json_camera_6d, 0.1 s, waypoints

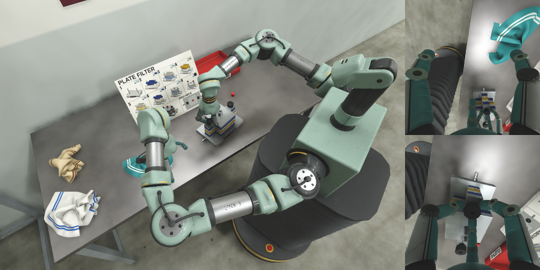R 35 -67 998, 5 56 83, -48 -71 51, 32, tips 0 -25 145, 21 11 144, -20 11 145. L -129 95 798, 5 57 82, -95 -22 21, 142, tips 0 82 147, 71 -41 147, -71 -41 147. Base. Camera 913, -5 -57 -82
{"right": {"position": [0.035, -0.067, 0.998], "rotation": [-0.878, 0.416, -0.236, -0.476, -0.714, 0.513], "gripper": 0.032, "thumb": [0.000, -0.025, 0.145], "index": [0.021, 0.011, 0.144], "middle": [-0.020, 0.011, 0.145]}, "left": {"position": [-0.129, 0.095, 0.798], "rotation": [-0.295, 0.795, -0.530, -0.954, -0.216, 0.207], "gripper": 0.142, "thumb": [0.000, 0.082, 0.147], "index": [0.071, -0.041, 0.147], "middle": [-0.071, -0.041, 0.147]}, "base": [0.000, 0.000, 0.000]}

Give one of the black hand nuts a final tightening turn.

{"right": {"position": [0.035, -0.066, 1.000], "rotation": [-0.876, 0.421, -0.234, -0.479, -0.709, 0.518], "gripper": 0.049, "thumb": [0.000, -0.032, 0.148], "index": [0.029, 0.017, 0.147], "middle": [-0.028, 0.016, 0.147]}, "left": {"position": [-0.128, 0.095, 0.798], "rotation": [-0.283, 0.800, -0.530, -0.958, -0.207, 0.199], "gripper": 0.142, "thumb": [0.000, 0.082, 0.147], "index": [0.071, -0.041, 0.147], "middle": [-0.071, -0.041, 0.147]}, "base": [0.000, 0.000, -0.001]}
